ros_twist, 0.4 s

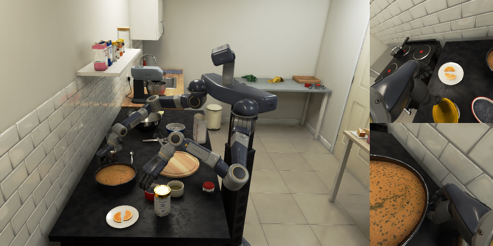R 647 -309 43, 1 17 -99, 100 -6 0, 10, tips 15 29 125, 15 64 125, 6 44 74, -10 40 66, -21 39 59. L 565 152 205, 5 -20 -98, -97 -24 0, 68, tips 15 -6 125, 21 -88 126, 4 -88 125, -12 -89 122, -28 -91 109. Base. Camera 971 1124 948, -48 -79 -40, -86 51 3

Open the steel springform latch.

right_twist: {linear: {x: -0.009, y: -0.007, z: 0.000}, angular: {x: -0.21, y: 0.01, z: 0.00}}
right_gripper: {position: 0.010}
right_thumb: {thumb_x: 0.000, thumb_y: 0.000, thumb_z: 0.000}
right_index: {index_x: 0.000, index_y: 0.000, index_z: 0.000}
right_middle: {middle_x: 0.000, middle_y: 0.000, middle_z: 0.000}
right_ring: {ring_x: 0.000, ring_y: 0.000, ring_z: 0.000}
right_little: {little_x: 0.000, little_y: 0.000, little_z: 0.000}
left_twist: {linear: {x: 0.000, y: 0.000, z: 0.000}, angular: {x: 0.00, y: 0.00, z: 0.00}}
left_gripper: {position: 0.068}
left_thumb: {thumb_x: 0.000, thumb_y: 0.000, thumb_z: 0.000}
left_index: {index_x: 0.000, index_y: 0.000, index_z: 0.000}
left_middle: {middle_x: 0.000, middle_y: 0.000, middle_z: 0.000}
left_ring: {ring_x: 0.000, ring_y: 0.000, ring_z: 0.000}
left_little: {little_x: 0.000, little_y: 0.000, little_z: 0.000}
cmd_vel: {linear: {x: 0.000, y: 0.000}, angular: {z: 0.000}}
